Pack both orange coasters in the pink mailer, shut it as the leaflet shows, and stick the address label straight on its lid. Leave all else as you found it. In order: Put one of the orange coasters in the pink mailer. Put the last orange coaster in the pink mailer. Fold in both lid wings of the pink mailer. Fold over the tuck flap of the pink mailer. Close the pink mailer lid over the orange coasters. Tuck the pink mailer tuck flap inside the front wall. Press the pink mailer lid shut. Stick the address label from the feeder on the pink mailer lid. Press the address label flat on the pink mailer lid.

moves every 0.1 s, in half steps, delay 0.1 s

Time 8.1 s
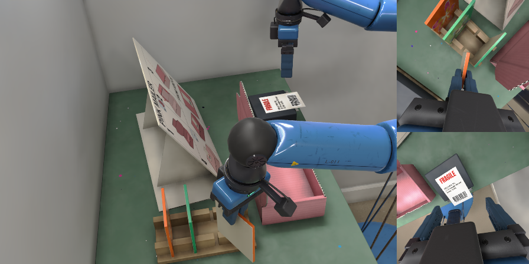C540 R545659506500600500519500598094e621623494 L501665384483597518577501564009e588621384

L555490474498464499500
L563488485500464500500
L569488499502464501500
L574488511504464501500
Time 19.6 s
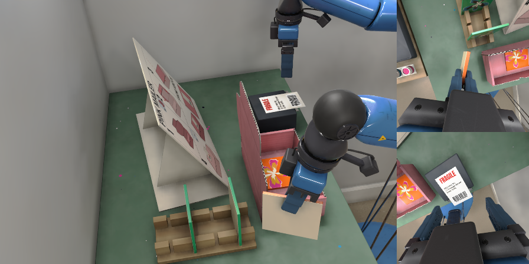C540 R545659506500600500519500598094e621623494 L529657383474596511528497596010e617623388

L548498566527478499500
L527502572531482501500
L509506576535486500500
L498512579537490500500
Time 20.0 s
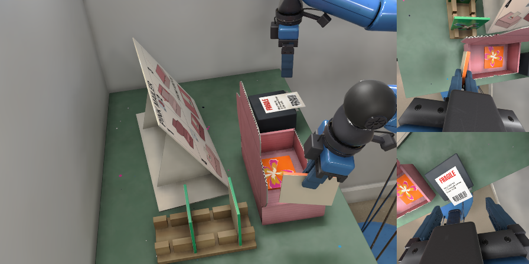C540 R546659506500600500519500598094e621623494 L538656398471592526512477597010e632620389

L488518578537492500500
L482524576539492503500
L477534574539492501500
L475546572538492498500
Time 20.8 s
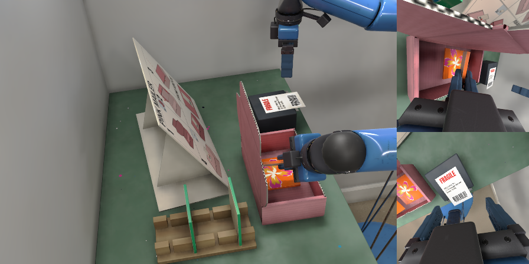C540 R545659506500600500519500598094e621623494 L530677431466565568497427568010e628621385

L487542559523494498500
L491534554520496497500
L493528531511498499500
L497526510
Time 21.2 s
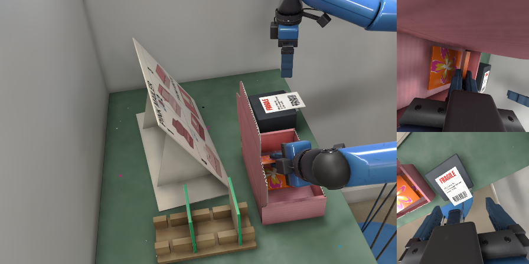C540 R545659506500600500519500598094e621623494 L529684442465556575493419558010e623622384

L498518499
L498512499
hold
hold
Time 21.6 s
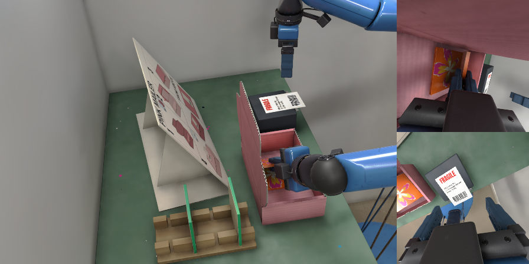C540 R545659506500600500519500598094e621623494 L528688442465556575494418557010e620622384

L501502498500500500500
hold
L500500500
L500500500498500499540
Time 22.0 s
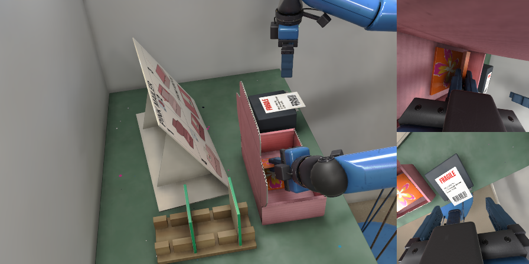C540 R546659506500600500519500598094e621623494 L528688442465555576494418557010e620622384

L502500501498502499540
L502498499500502500540
L502492484500500500540
L503484468498500499540
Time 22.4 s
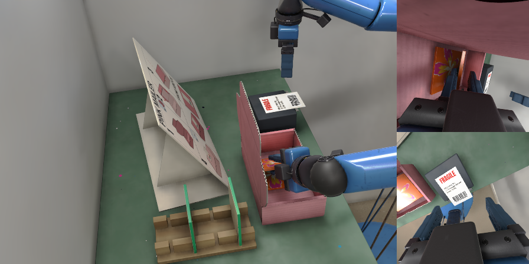C540 R545659506500600500519500598094e621623494 L528688441466556576494418557032e620622384

L506462458492500500540
L508438457484500499530
L510432457477504502500
R499498498499498502481 L510436459471508506492
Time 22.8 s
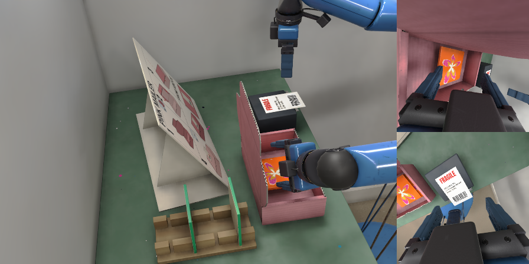C540 R545659506500600500519500598094e621623494 L530678432466562571494424564084e626621385

R487494482500488508500 L508448465468510510500
R473492465502476515500 L506462471468512511500
R468490458501472517500 L505470474469514514500
R469490456501472519500 L505472474469514514500
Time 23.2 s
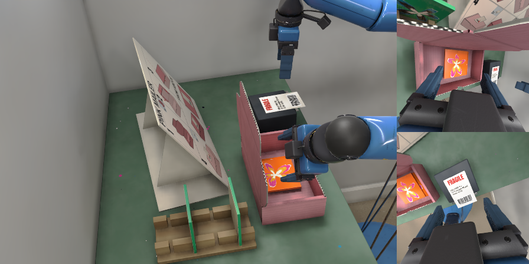C540 R542657501492600500507500600078e622623493 L532668425466575557506441581075e631620385

R468490458501472519500 L507472477469514514500
R468490458501470519500 L507472477469514514500
R467488457501470519500 L505474476469514512500
R467488455499472518500 L503474476469514514500
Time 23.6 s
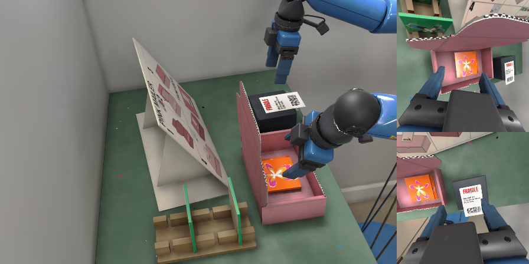C540 R533655490477597498481498598075e623623492 L533661419462583540522466591075e634619382

R467490455499472518500 L505472476469514514500
R467490455501472519500 L505472476469514514500
R469488456501472519500 L503472476469514514500
R469488456501470519500 L501470475471514515500
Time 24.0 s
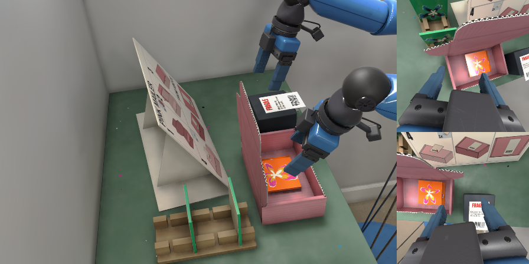C540 R527653481466594493464494593075e622623492 L534655414457586526533488594075e635619380

R469488456501470519500 L494472477469514512500
R469488456499472518500 L484476483469514512500
R470488454499472518500 L452482499478510510500
R472490459501474517500 L430492511488506507500
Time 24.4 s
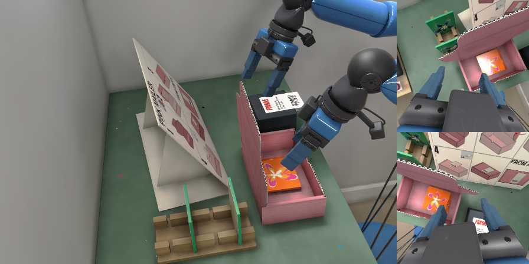C540 R520650471456588484445487583075e621623492 L531650410450586512543513589075e634619378

R482494474501484511500 L449498510
L482500505498500499500
hold
hold
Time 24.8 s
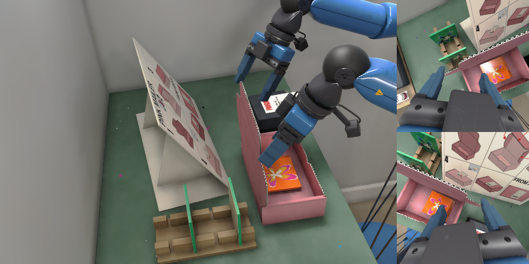C540 R517649467452586480438483577075e620623491 L522649412449586509544517588075e624621381

hold
R500500500
hold
R495500503 L495500503500502500500 B499499502
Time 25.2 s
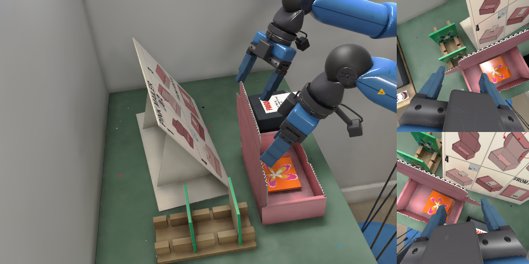C540 R517649466452585480438483577075e620623491 L523649411449586509544517588075e625621380

R494500505 L491500504 B498498504
R496500507500502500500 L490500505500502500500 B496497505
R493498509500504500500 L490498507 B495497507
R491498510499504502500 L485498508499504502500 B493496509
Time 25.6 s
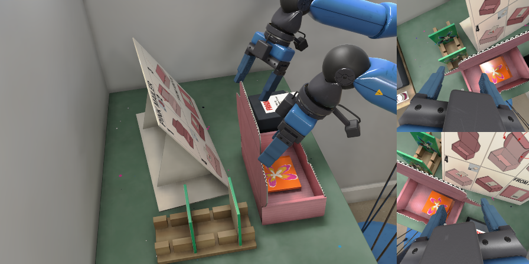C540 R517649467452586480438483577075e620623492 L522649412449586509544517588075e624622382

R488500511500504500500 L480500511500506500500 B492495510
R488500513500504500500 L478500512500506500500 B491494512
R485498515500506500500 L475498514500506500500 B491493514
R483500516500506500500 L471498515500506500500 B490493514
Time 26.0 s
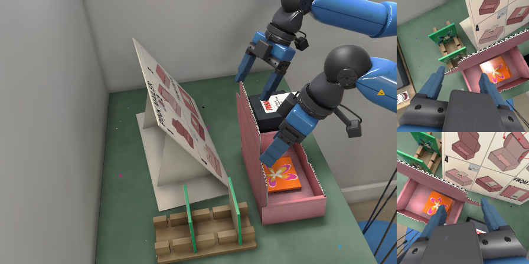C540 R517649467452585480438483577075e620623492 L522649412449586509545517588075e625623384

R482500518500506500500 L470498516500506500500 B489493515
R482498518500508500500 L468500518500506500500 B488492517
R482498518500508500500 L468500518500506500500 B487491518
R482500520500508500500 L468498518500508500500 B487491518
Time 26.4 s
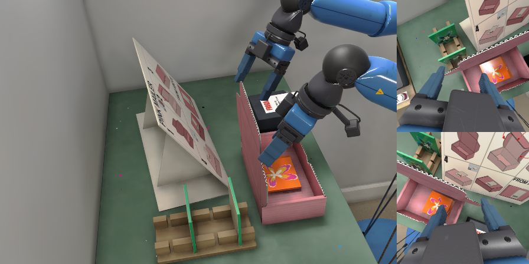C540 R517649467452585480438484577075e620622494 L522649412449586509544517588075e626623389

R479500521500508500500 L467498520500508500500 B487491518
R480498519500508500500 L465498519500508500500 B487491518
R480500519500508500500 L463500519499508502500 B486491518
R480500519500508500500 L464500517499508502500 B487491518
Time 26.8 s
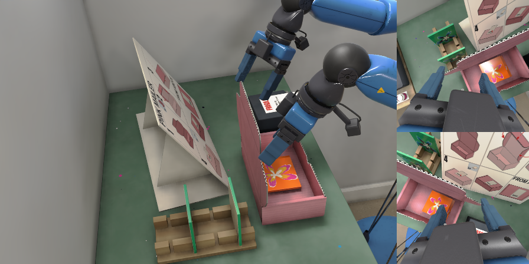C540 R517649467452585480439484577075e620622495 L522649412449586509545517588075e627623392

R480498519500506500500 L466498517500508500500 B487491518
R482498520500506500500 L468498518502506501500 B487491518
R482500520500508500500 L468500518502506501500 B488492517
R483500516499508502500 L470498516500506500500 B489492516
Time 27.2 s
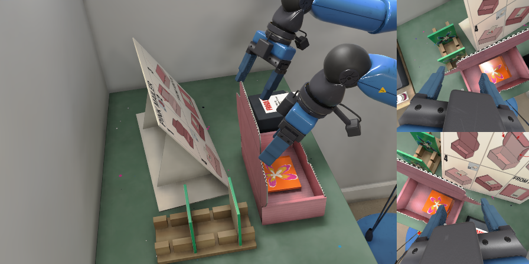C540 R517649468452586480438484577075e620621497 L522649412449585510545517588075e628622396

R483500514502506501500 L473498513500506500500 B489493515
R483500514502506501500 L476500512500506500500 B490493514
R486498513 L476498512500506500500 B491494512
R488498511500504500500 L480500511500504500500 B492495510
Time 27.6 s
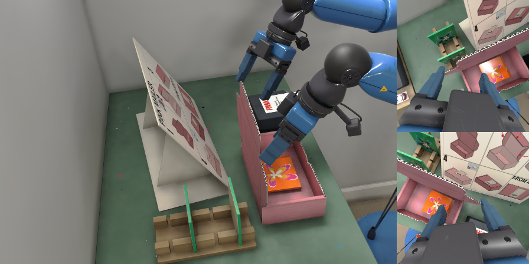C540 R517649468452585480439483577075e620621498 L523649413449585510545517588075e629621398

R488500511500504500500 L483500510500504500500 B493496509
R491500508500504500500 L486500506 B495496508
R494500505 L488498505500502500500 B496497506
R495500503 L493500504 B497498504
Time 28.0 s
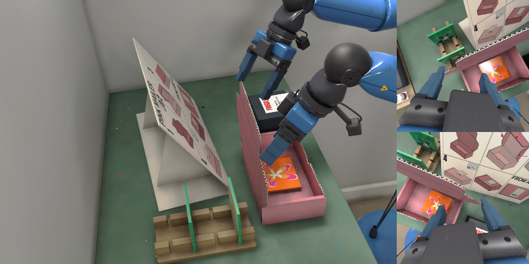C540 R518649468452585480439483577075e620620500 L523649413449586510545517588075e629620400

R498500501 L496500501
hold
R500500500 L500500500
hold
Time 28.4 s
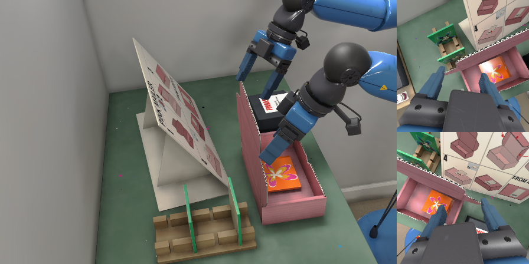C540 R518649468452585480438483577075e620620500 L522649413449586509545517588075e629620400

hold
hold
R491512493 L493510496
R480524484 L484524491502498501500
R474536482500498500500 L476536495
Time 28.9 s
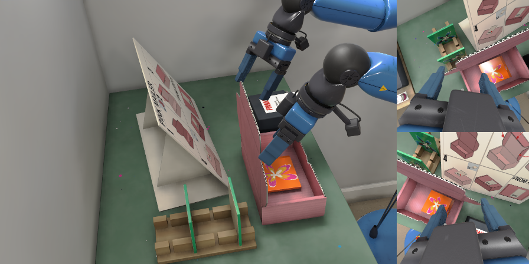C540 R517650467452585480438483577075e620620499 L522650413449585509545517588075e629620400

R473544486498498499495 L473544501500498500495
R476546489498502499500 L474546505500498500500
R479542492498506499500 L477542506502496501500
R493524496492514498500 L493524504508488500500
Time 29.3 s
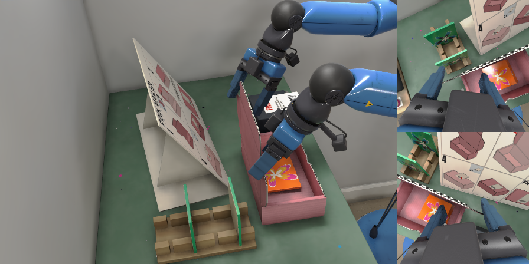C540 R511660464452585480438484577072e615619498 L516660412449586509543516589075e625619401

R508508500487520496494 L508508500513478498494
R516506502485524494500 L515504500516474496500
R514506502486526492490 L510506501518474497490
R508506500485528494500 L506506502517472499500
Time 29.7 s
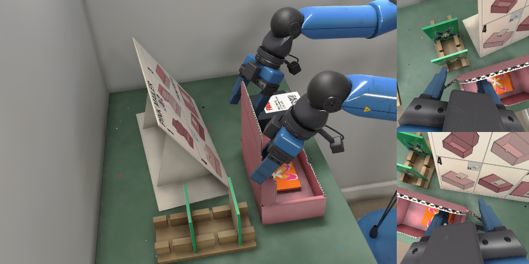C540 R511662464452585479449492585065e616619498 L517662413449585509532509594064e626619401

R507508496485526494500 L505506506515472498500
R508504494483526493500 L505504506516474496500
R510502495483526493495 L506502508518474497495
R510502495485526494500 L508500509517472499500
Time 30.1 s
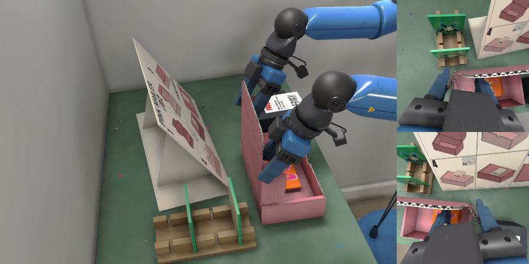C540 R513663464452585480466503594055e618620498 L519663413449586509513497599055e628620401

R512502493485528494495 L509500511515472498495
R515502490485528494500 L511500512515474498500
R520502487485526494500 L516502515515474498500
R525504484487522494500 L521504521515476498500
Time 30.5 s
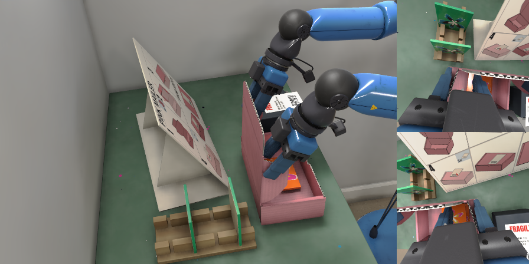C540 R516663462452585480486515598046e620620498 L521663415449585509493485599046e630620401

R528504481487520494500 L524504526515478498500
R526504476487522494500 L519502528515478498500
R521502471487520496500 L513502533513482498500
R512502479490510497500 L505502524509490498500
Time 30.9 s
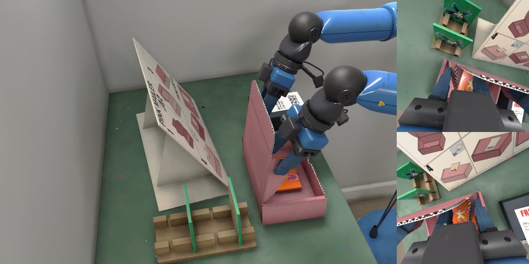C540 R521664458451585481506525597046e624621499 L525664420448585509474474593046e634621402

R504500495496502499529 L502502507504498499529
R496500515500496500500 L501500484500504500500
R491500533504490501500 L500500465496508501500
R488498540506488502500 L500500458494510500500
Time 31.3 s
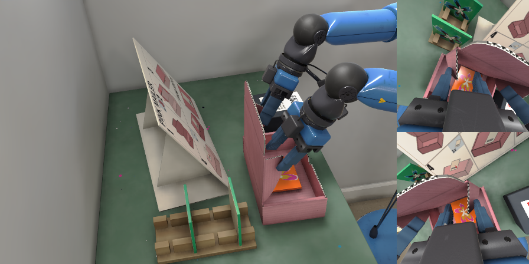C540 R522664459451585480508527596046e625621499 L526664420448585509472473592051e635621402

R490498543506490502500 L498498456494512500500
R490498543505490504500 L499498454494512500500
R493494540505490504500 L504494457494510500500
R511470532504494501500 L518472472
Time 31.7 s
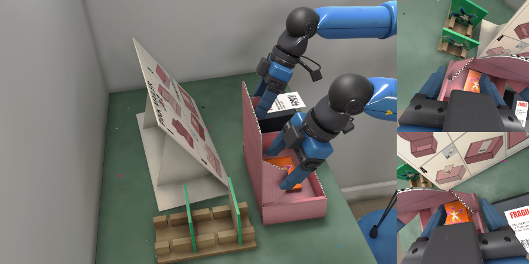C540 R520664468452585479500523597075e625621501 L525664411449585510480477595075e635621400

R528448525501500498478 L532446489
R523454536493512494500 L534436499503490497500
R508472550486524490500 L527442508506480493460
R496490544483524480500 L512456518509472490460
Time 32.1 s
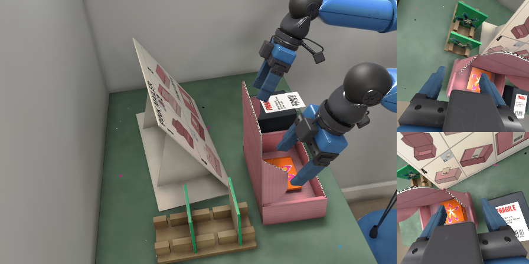C540 R523656475453586479501524597075e628622503 L531654407449586509479478595075e638622399

R483500529481520474500 L500470523510468488460
R477506516482516470500 L493478523510468486500
R476510510484514468500 L491478523512468487500
R479510508484512468500 L495478524512468487460
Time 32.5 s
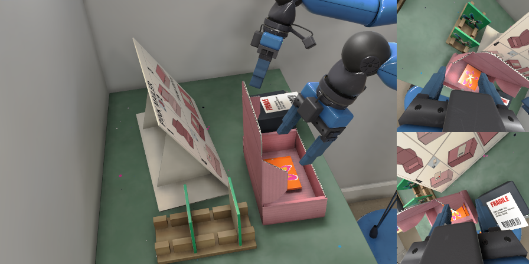C540 R521655482465590473521535591053e619620504 L532646411455589504456474586064e633621401

R481508507484512468500 L499478525510468486460
R481506507484514468500 L499478525510468486465
R480508505486514469500 L497478524510468488500
R479510500486516469500 L493480523510468488500
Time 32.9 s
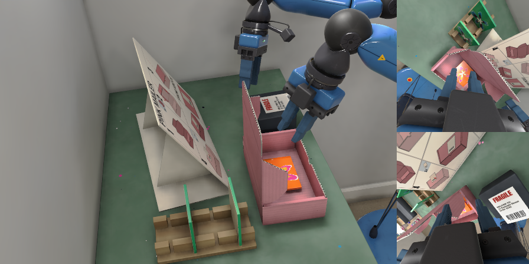C540 R516657484484592465539539583053e605615505 L532642417464593502434473570019e625619403

R478512496488518469500 L491482524512468487500
R481512494490520470500 L490482522510468488500
R484512491492522471500 L488484521510468488500
R484512489494524471500 L484486520510466488500
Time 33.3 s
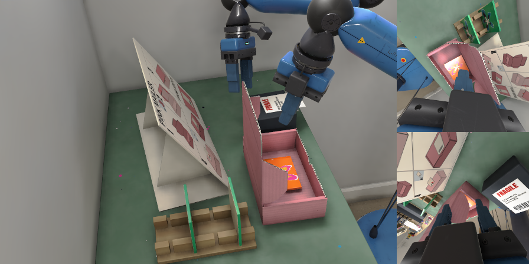C540 R511660483502590456562533571053e588605507 L529637422473596501415476546000e614614407

R484512489495522476500 L480488519508466488500
R491508493498514485500 L476490518505468489500
L470494518505468489500
L466496517503466488500
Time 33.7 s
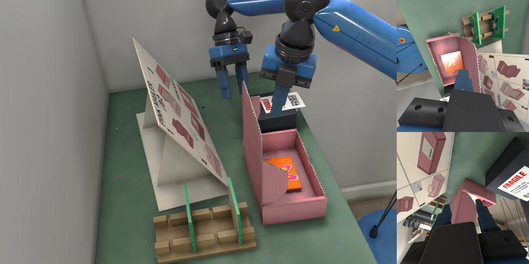C540 R508663481510587452575525561053e582600507 L525635426481598500405481524000e607610409

L465498515503466488500
L463500514503466488500
L463500512503468490500
L477498508502480494500
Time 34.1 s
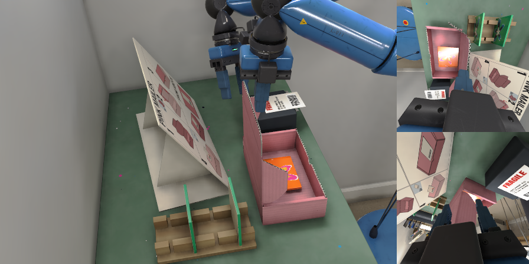C540 R509663481510588453575525561053e582600507 L517635430491600499400491498000e596602412

hold
hold
hold
hold
